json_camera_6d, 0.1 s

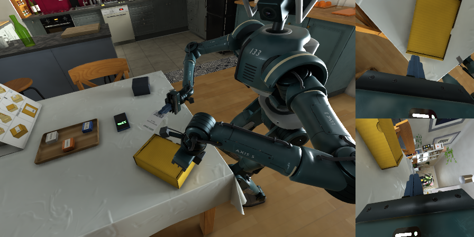R -77 -27 819, -60 56 -57, -8 -75 -65, 0. L 15 150 579, -20 60 77, 53 -60 60, 0. Base. Camera 1392, -9 -75 -66
{"right": {"position": [-0.077, -0.027, 0.819], "rotation": [0.794, 0.345, -0.501, -0.085, -0.752, -0.653], "gripper": 0.000}, "left": {"position": [0.015, 0.150, 0.579], "rotation": [-0.825, -0.528, 0.203, 0.530, -0.597, 0.603], "gripper": 0.000}, "base": [0.000, 0.000, 0.000]}

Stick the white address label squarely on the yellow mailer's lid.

{"right": {"position": [-0.067, 0.008, 0.781], "rotation": [0.838, 0.300, -0.455, -0.085, -0.753, -0.653], "gripper": 0.000}, "left": {"position": [0.015, 0.150, 0.579], "rotation": [-0.825, -0.528, 0.203, 0.530, -0.597, 0.602], "gripper": 0.000}, "base": [0.000, 0.000, 0.000]}
